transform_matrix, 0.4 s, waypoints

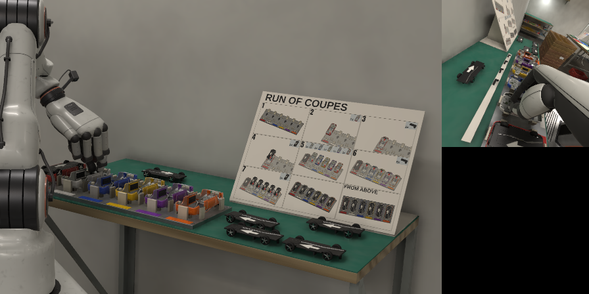R 393 453 45, 25 10 -96, 39 -92 1, 0, tips 21 53 176, 23 79 178, 10 64 89, -14 60 80, -31 60 72. Base. Camera -260 -1224 497, 51 83 -21, 86 -51 5
matrix: 0.887 0.389 0.247 0.393 0.376 -0.921 0.099 0.453 0.266 0.005 -0.964 0.045; gripper: 0.000; thumb: 0.021 0.053 0.176; index: 0.023 0.079 0.178; middle: 0.010 0.064 0.089; ring: -0.014 0.060 0.080; little: -0.031 0.060 0.072
base: 0.000 0.000 0.000

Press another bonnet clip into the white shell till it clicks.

matrix: 0.887 0.390 0.247 0.393 0.377 -0.921 0.101 0.453 0.267 0.004 -0.964 0.042; thumb: 0.022 0.061 0.174; index: 0.024 0.071 0.176; ring: -0.015 0.060 0.080
